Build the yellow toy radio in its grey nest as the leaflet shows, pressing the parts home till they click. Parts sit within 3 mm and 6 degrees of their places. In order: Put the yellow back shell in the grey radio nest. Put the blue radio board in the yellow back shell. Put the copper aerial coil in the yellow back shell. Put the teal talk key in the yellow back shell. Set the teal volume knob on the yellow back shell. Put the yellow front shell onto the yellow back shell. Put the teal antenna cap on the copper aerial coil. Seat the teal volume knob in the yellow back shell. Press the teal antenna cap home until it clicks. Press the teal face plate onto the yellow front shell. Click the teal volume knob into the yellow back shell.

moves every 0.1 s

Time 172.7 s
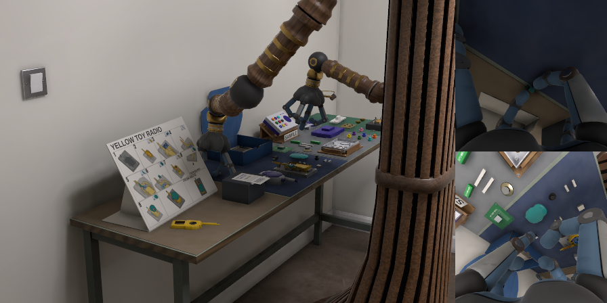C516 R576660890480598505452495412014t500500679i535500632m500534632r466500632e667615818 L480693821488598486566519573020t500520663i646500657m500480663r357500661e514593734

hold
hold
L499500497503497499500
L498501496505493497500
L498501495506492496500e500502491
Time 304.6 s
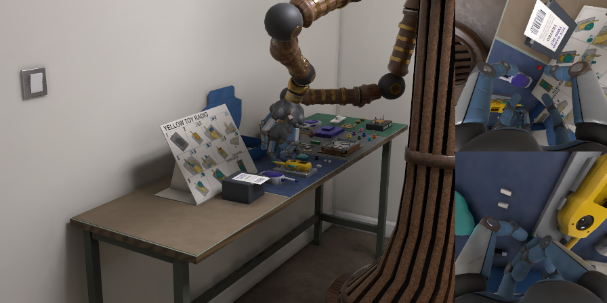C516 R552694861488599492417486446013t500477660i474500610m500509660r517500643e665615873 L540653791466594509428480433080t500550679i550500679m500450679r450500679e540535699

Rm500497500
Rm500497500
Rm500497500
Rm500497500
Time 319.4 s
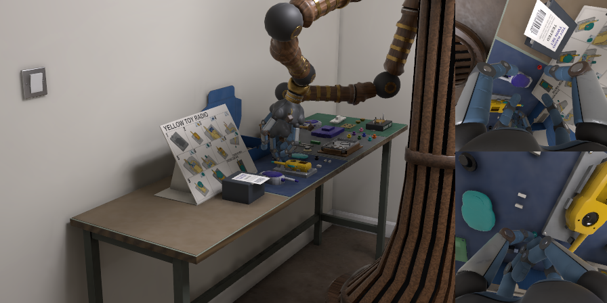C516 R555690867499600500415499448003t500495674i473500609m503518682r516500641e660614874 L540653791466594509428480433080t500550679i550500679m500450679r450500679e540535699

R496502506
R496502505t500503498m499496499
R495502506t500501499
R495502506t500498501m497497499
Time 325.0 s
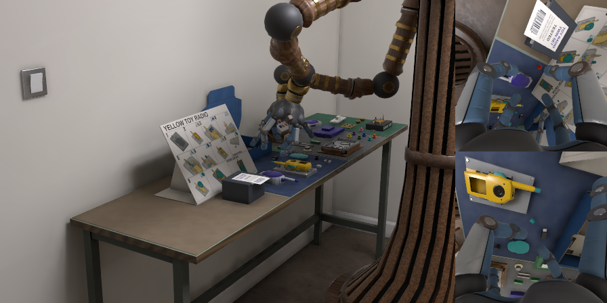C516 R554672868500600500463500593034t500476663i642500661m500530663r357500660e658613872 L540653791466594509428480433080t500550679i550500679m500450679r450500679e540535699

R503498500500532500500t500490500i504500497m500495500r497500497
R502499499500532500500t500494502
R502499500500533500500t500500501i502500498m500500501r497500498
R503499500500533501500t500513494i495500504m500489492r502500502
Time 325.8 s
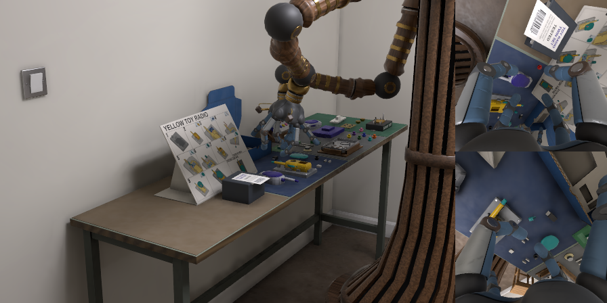C516 R556671868500600500558499581029t500476663i645500658m500524662r354500658e659613870 L540653791466594509428480433080t500550679i550500679m500450679r450500679e540535699

R503499500500530500500r499500499
R503499500500524500500
R502499500500516501500
R502499500500508501500
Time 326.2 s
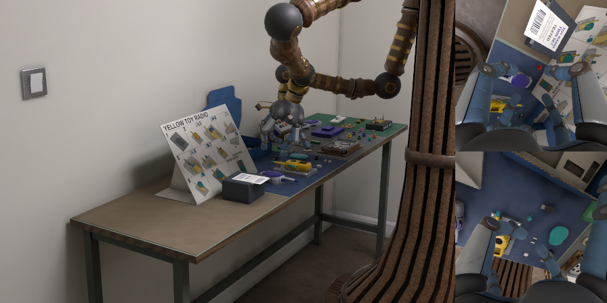C516 R556671868500600500584500554030t500475663i646500658m500525663r355500659e660614870 L540653791466594509428480433080t500550679i550500679m500450679r450500679e540535699

hold
hold
Ri499500500
Ri490500508
Ri482500513
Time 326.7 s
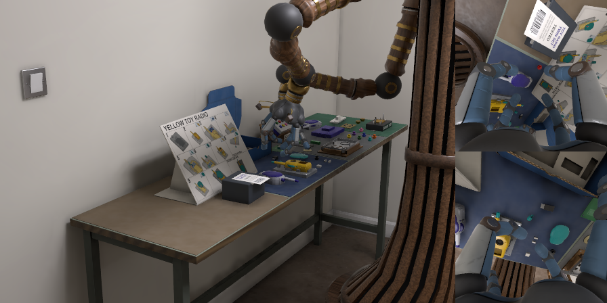C516 R556671868500600500585500553030t500475663i643500660m500525663r355500659e660614870 L540653791466594509428480433080t500550679i550500679m500450679r450500679e540535699

Ri481500513
Ri481500511
Ri480500510
Ri480500509
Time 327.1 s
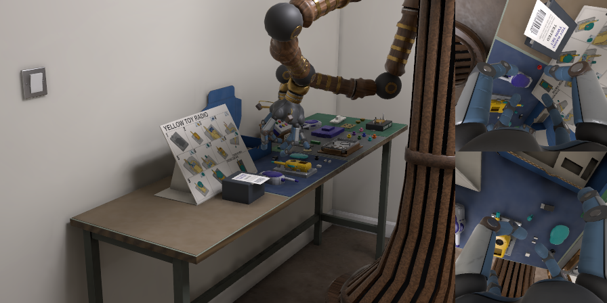C516 R556671868500600500585500553030t500475663i619500675m500525663r355500659e660614870 L540653791466594509428480433080t500550679i550500679m500450679r450500679e540535699

Ri479500508
Ri479500506
Ri479500505
Ri478500504
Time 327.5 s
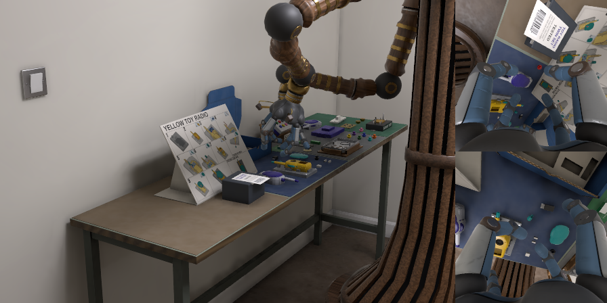C516 R556671868500600500585500553030t500475663i592500684m500525663r355500659e660614870 L540653791466594509428480433080t500550679i550500679m500450679r450500679e540535699

Ri478500502
Ri478500501
Ri478500500
Ri479500498
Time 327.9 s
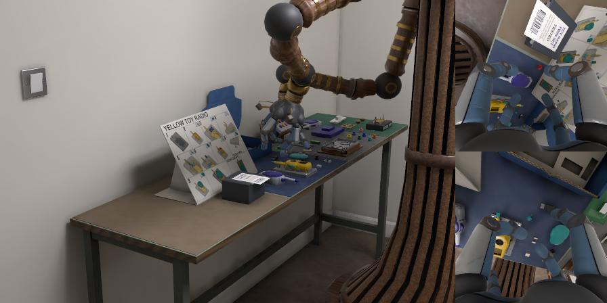C516 R556671868500600500585500553030t500475663i565500686m500525663r355500659e660614870 L540653791466594509428480433080t500550679i550500679m500450679r450500679e540535699

Ri479500497
Ri479500496
Ri480500495
Ri480500494
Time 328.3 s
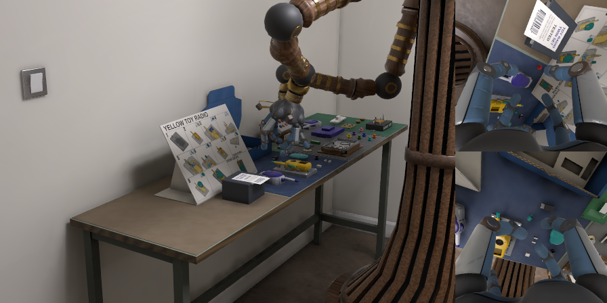C516 R556671868500600500585500553030t500475663i539500682m500525663r355500659e660614870 L540653791466594509428480433080t500550679i550500679m500450679r450500679e540535699

Ri481500492
Ri481500491
Rt500499499i482500490
Ri483500489
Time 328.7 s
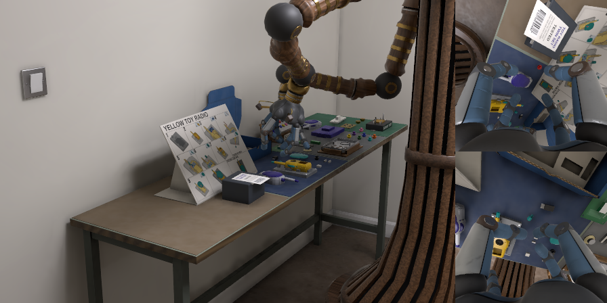C516 R556671868500600500585500553029t500476663i515500672m500525663r355500659e660614870 L540653791466594509428480433080t500550679i550500679m500450679r450500679e540535699

Ri484500488r494500494
Ri485500488r501500501
Ri485500487r517500513
Ri486500486
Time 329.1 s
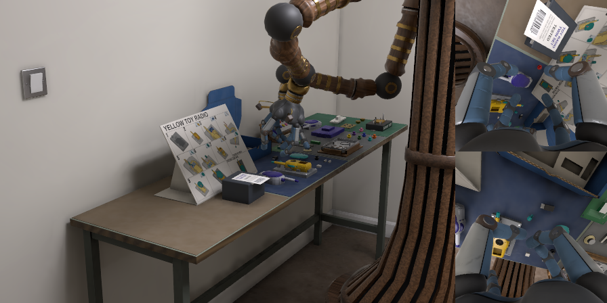C516 R556671868500600500585500553030t500475663i496500657m500525663r358500661e660614870 L540653791466594509428480433080t500550679i550500679m500450679r450500679e540535699

Ri487500485r519500513
Ri488500485r520500511
Ri490500484r520500510
Ri491500484r521500509
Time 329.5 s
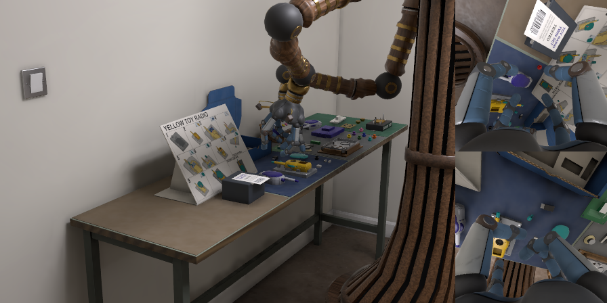C516 R556671868500600500585500553030t500475663i481500638m500525663r384500678e660614870 L540653791466594509428480433080t500550679i550500679m500450679r450500679e540535699

Ri492500484r521500507
Ri495500487r521500506
Ri498500490r522500505
Ri500500492r522500504
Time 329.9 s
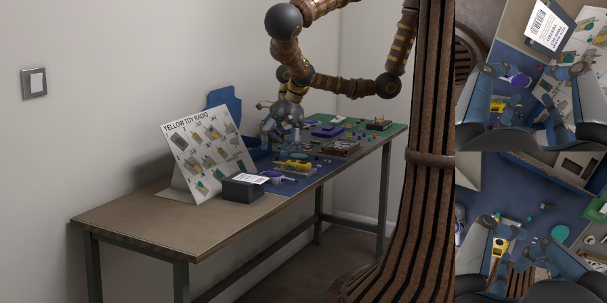C516 R556671868500600500585500553030t500475663i473500620m500525663r410500686e660614870 L540653791466594509428480433080t500550679i550500679m500450679r450500679e540535699

Ri501500493r522500502
Rr522500501
Rr522500500
Rr522500498
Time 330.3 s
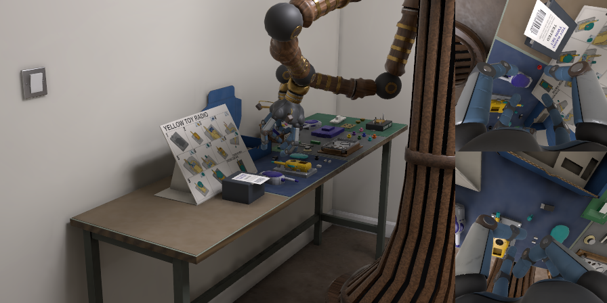C516 R556671868500600500585500553030t500475663i474500614m500525663r437500688e660614870 L540653791466594509428480433080t500550679i550500679m500450679r450500679e540535699

Rr522500497
Rr521500496
Rr521500494
Rr520500493
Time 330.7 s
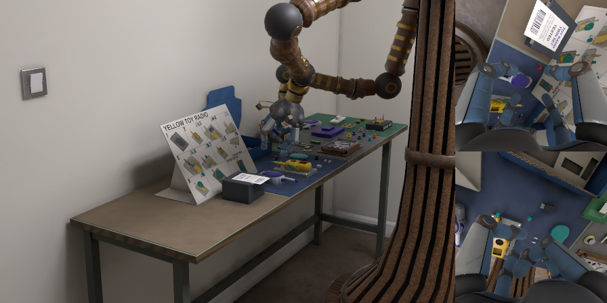C516 R556671868500600500585500553030t500475663i474500614m500525663r464500684e660614870 L540653791466594509428480433080t500550679i550500679m500450679r450500679e540535699

Rr520500492
Rr519500491
Rr518500490
Rr518500489
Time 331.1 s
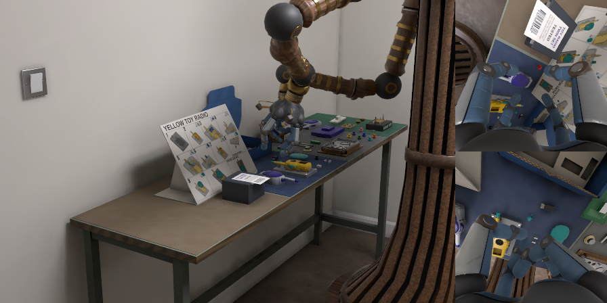C516 R556671868500600500585500553030t500475663i474500614m500525663r489500673e660614870 L540653791466594509428480433080t500550679i550500679m500450679r450500679e540535699

Rr517500488
Rr516500487
Rr515500486
R501500500r514500485
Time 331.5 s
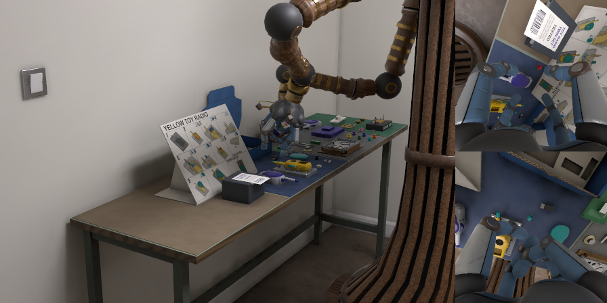C516 R556671868500600500585500553030t500475663i474500614m500525663r509500658e660614870 L540653791466594509428480433080t500550679i550500679m500450679r450500679e540535699

R501505500500500502500r513500485
R502510500500499505500r512500484
R503513501501499507500r511500484
R502513501501499508500r510500484
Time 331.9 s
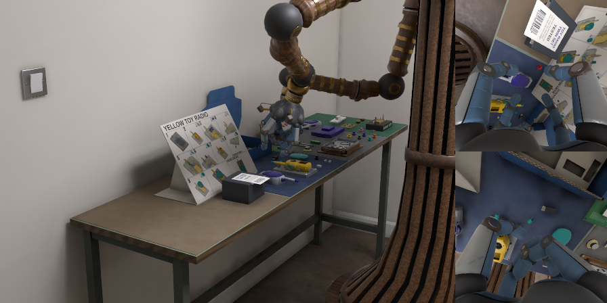C516 R556675868494600501584505554030t500475663i475500612m500525663r517500646e664615870 L540653791466594509428480433080t500550679i550500679m500450679r450500679e540535699

R502514500501499508500r510500485
R502514500501499509500r510500485
R502515500500499508500r510500484
R502515500500499508500
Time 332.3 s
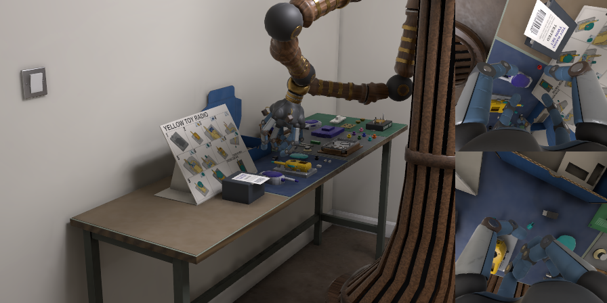C516 R556682868483598502582513555030t500475663i475500612m500525663r518500644e673616870 L540653791466594509428480433080t500550679i550500679m500450679r450500679e540535699

R501513501501499508500
R502511501501499507500r509500484
R502506500
hold
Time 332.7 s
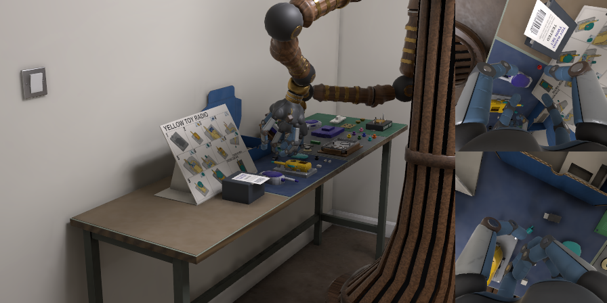C516 R556687868474597503580520556030t500475663i475500611m500525663r518500642e679617870 L540653791466594509428480433080t500550679i550500679m500450679r450500679e540535699

Rr510500484
Rr510500484
Rm500491501
Rr510500484
Rm500491501
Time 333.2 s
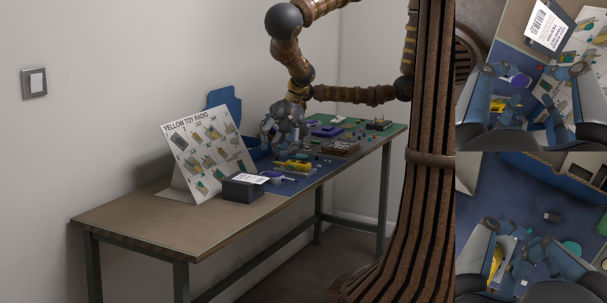C516 R556686868474596503580520556024t500475663i475500610m500519664r518500641e679617870 L540653791466594509428480433080t500550679i550500679m500450679r450500679e540535699

Rm500491500r510500484
Rm500491500
Rm500491500
Rm500491499
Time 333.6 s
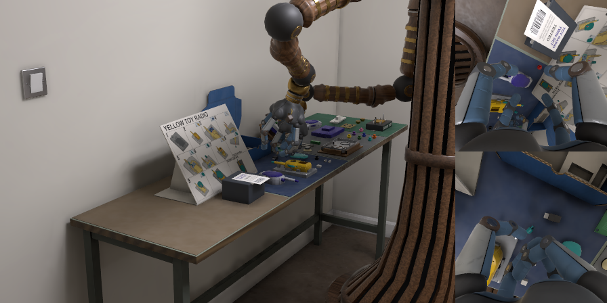C516 R556686868474596503580520556014t500475663i475500610m500509665r518500641e679617870 L540653791466594509428480433080t500550679i550500679m500450679r450500679e540535699

Rm500491499r510500484
Rm500491499
Rm500491498r510500484
Rm500494500
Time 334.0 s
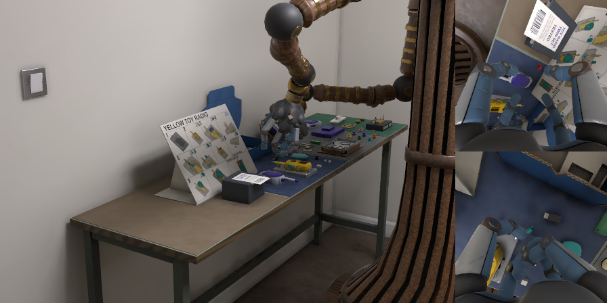C516 R556686868474596503580520556004t500475663i475500610m500498664r518500641e679617870 L540653791466594509428480433080t500550679i550500679m500450679r450500679e540535699

Rm500498502
Rm500501503
R501498500m500503504
R501493500500500497500m500503505
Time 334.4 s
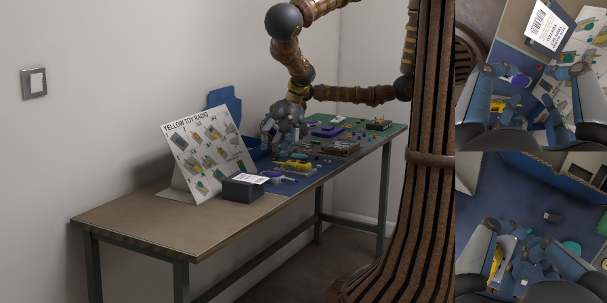C516 R556686868474597503580520556004t500475663i475500610m500498668r518500641e679617870 L540653791466594509428480433080t500550679i550500679m500450679r450500679e540535699

R500487500499500494500m500503504
R500482500499500492500m500504504
R500480500499500490500m500503503
R500479500499500489500
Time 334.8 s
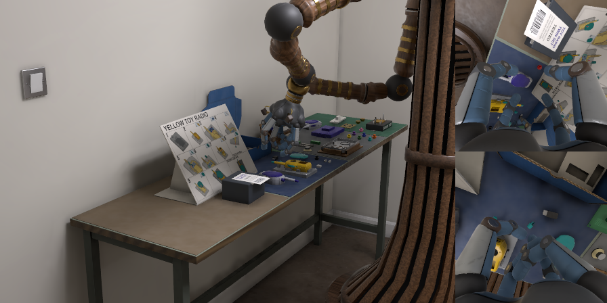C516 R556678867487599501582510556008t500475663i475500610m500503673r518500641e671616870 L540653791466594509428480433080t500550679i550500679m500450679r450500679e540535699

R500479501499500489500
R501482501499500490500
R501486500500500492500
R501492500500500495500
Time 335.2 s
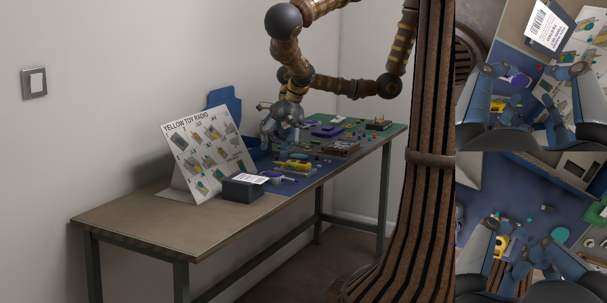C516 R556672868499600500583500556008t500475663i475500610m500503674r518500641e661614870 L540653791466594509428480433080t500550679i550500679m500450679r450500679e540535699

hold
hold
hold
Rt500508500i513500534m500507494r491500513
Rt500503500i577500575m500521492r426500546
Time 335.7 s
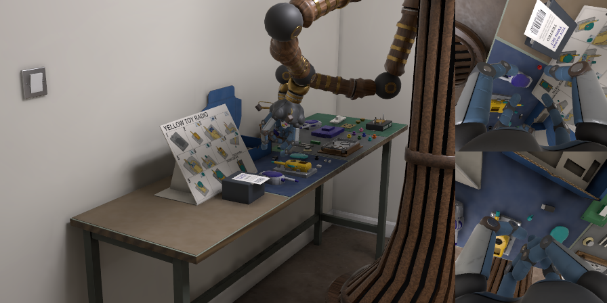C516 R556671868501600500583499556007t500477663i474500613m500504672r516500644e660614870 L540653791466594509428480433080t500550679i550500679m500450679r450500679e540535699

Ri658500555m500521495r351500524
Rt500498500i662500520m502511495r355502494
Rm500503496
Rt500500499i534500479r468500480
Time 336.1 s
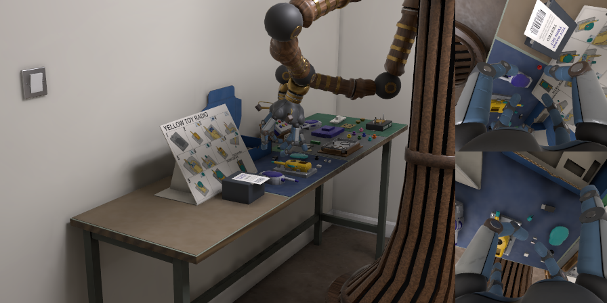C516 R556671868501600500583499556024t500479664i636500666m500523665r364500666e660614870 L540653791466594509428480433080t500550679i550500679m500450679r450500679e540535699

Rt500498499i509500493r490500492
Rt500498500i504500496
hold
hold
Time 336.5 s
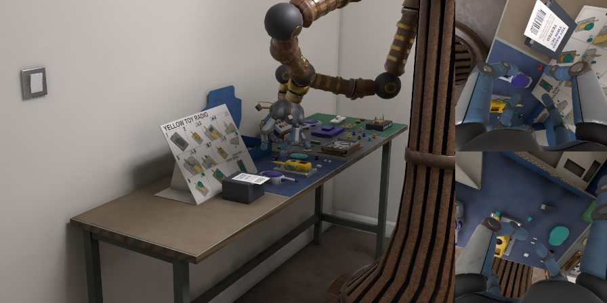C516 R556671868501600500583499556025t500477663i645500658m500522663r355500659e660614870 L540653791466594509428480433080t500550679i550500679m500450679r450500679e540535699

Ri499500500
Ri482500513
Ri482500513
Ri481500512
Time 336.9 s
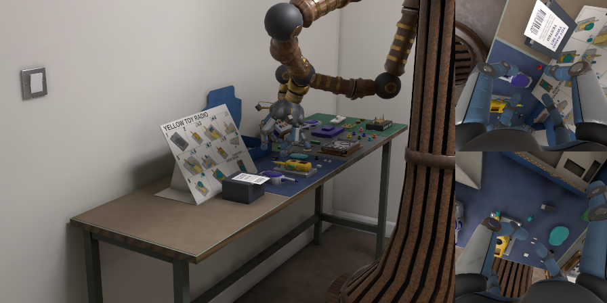C516 R556671868501600500583499556025t500477663i630500669m500522663r355500659e660614870 L540653791466594509428480433080t500550679i550500679m500450679r450500679e540535699

Ri480500511
Ri480500509
Ri479500508
Ri479500507
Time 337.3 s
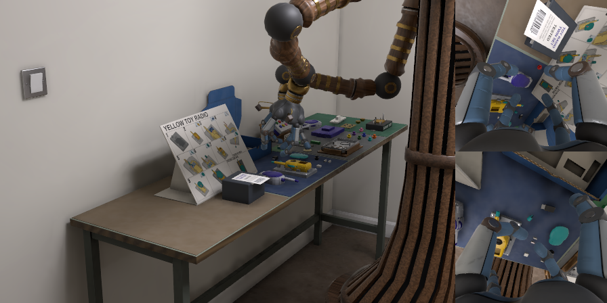C516 R556671868501600500583499556025t500477663i605500680m500522663r355500659e660614870 L540653791466594509428480433080t500550679i550500679m500450679r450500679e540535699

Ri479500506
Ri478500504
Ri478500503
Ri478500502
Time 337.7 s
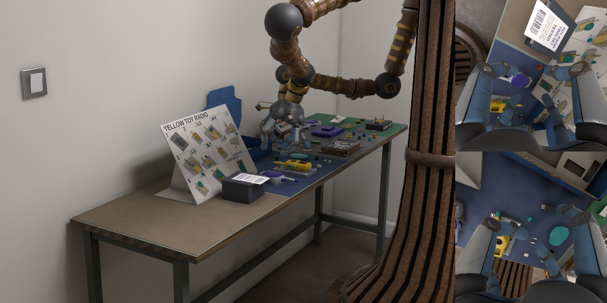C516 R556671868501600500583499556025t500477663i578500686m500522663r355500659e660614870 L540653791466594509428480433080t500550679i550500679m500450679r450500679e540535699

Ri478500500
Ri478500499
Ri479500498
Ri479500496
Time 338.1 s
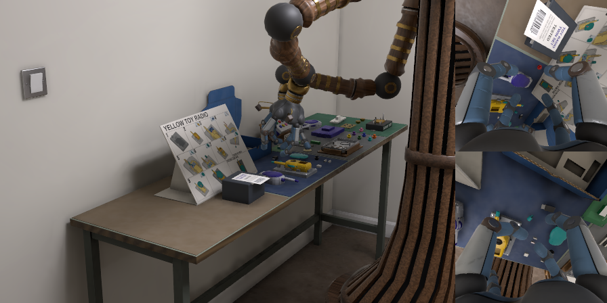C516 R556671868501600500583499556025t500477663i552500685m500522663r355500659e660614870 L540653791466594509428480433080t500550679i550500679m500450679r450500679e540535699

Ri479500495
Ri480500494
Ri481500493
Ri481500492
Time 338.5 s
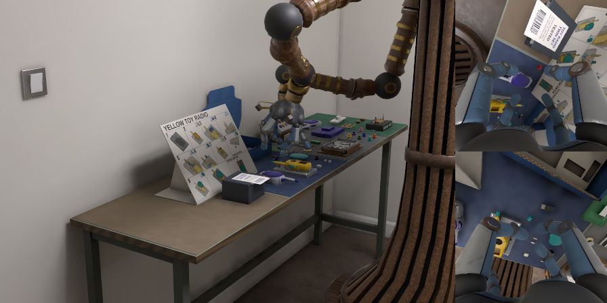C516 R556671868501600500583499556024t500478664i527500677m500522663r355500659e660614870 L540653791466594509428480433080t500550679i550500679m500450679r450500679e540535699

Ri482500491
Ri482500490
Ri483500489r494500494
Ri484500488r501500501
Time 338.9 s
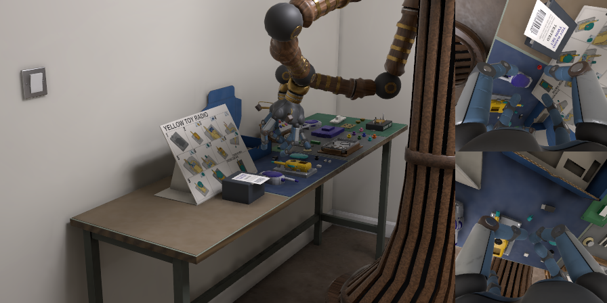C516 R556671868501600500583499556025t500477663i505500665m500522663r354500657e660614870 L540653791466594509428480433080t500550679i550500679m500450679r450500679e540535699

Ri485500487r517500513
Ri486500486
Ri487500486r519500513
Ri488500485r520500511
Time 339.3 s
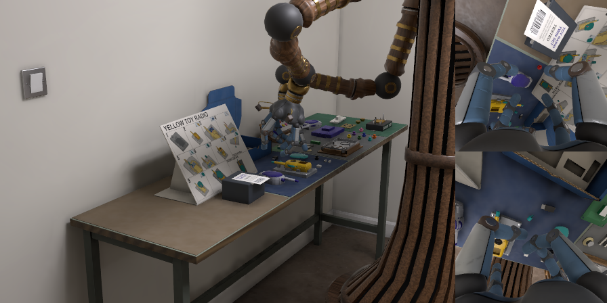C516 R556671868501600500583499556025t500477663i487500648m500522663r374500673e660614870 L540653791466594509428480433080t500550679i550500679m500450679r450500679e540535699

Ri489500485r520500510
Ri490500484r521500509
Ri491500484r521500507
Ri494500486r521500506
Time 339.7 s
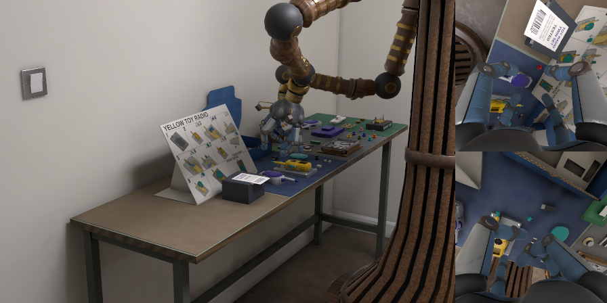C516 R556671868501600500583499556025t500477663i475500628m500522663r401500684e660614870 L540653791466594509428480433080t500550679i550500679m500450679r450500679e540535699

Ri497500489r522500505
Ri499500492r522500504
Ri500500493r522500502
Ri501500493r522500501
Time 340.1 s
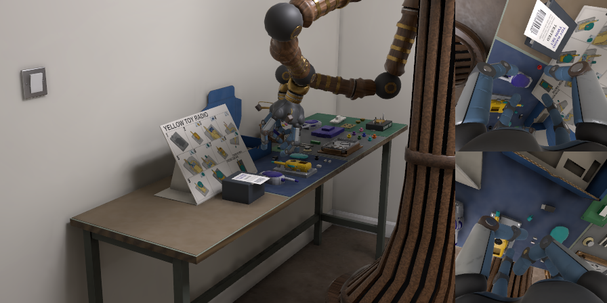C516 R556671868501600500583499556025t500477663i473500617m500522663r428500688e660614870 L540653791466594509428480433080t500550679i550500679m500450679r450500679e540535699

Rr522500500
Rr522500498
Rr522500497
Rr521500496
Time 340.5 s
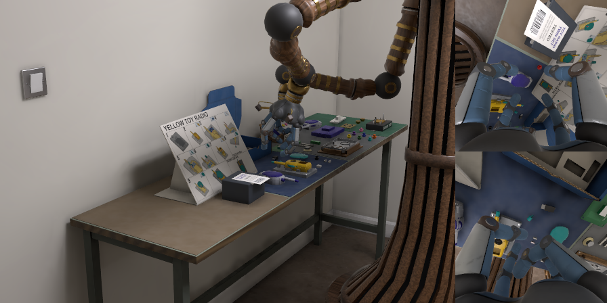C516 R556671868501600500583499556025t500477663i474500613m500522663r455500686e660614870 L540653791466594509428480433080t500550679i550500679m500450679r450500679e540535699

Rr521500494
Rr520500493
Rr520500492
Rr519500491
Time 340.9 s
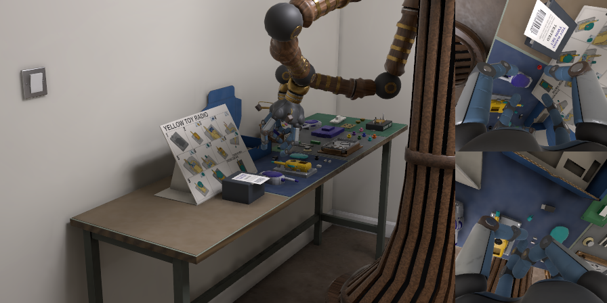C516 R556671868501600500583499556025t500477663i474500613m500522663r480500678e660614870 L540653791466594509428480433080t500550679i550500679m500450679r450500679e540535699

Rr518500490
Rr518500489
Rr517500488
Rr516500487
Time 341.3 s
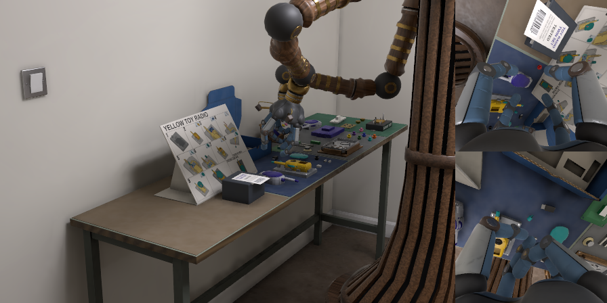C516 R556671868501600500583499556025t500478664i474500613m500522663r502500664e660614870 L540653791466594509428480433080t500550679i550500679m500450679r450500679e540535699

Rr515500486
R501500500500500501500t500500499r514500485
R501505500501500504500r513500485
R502512500502500506500r512500484
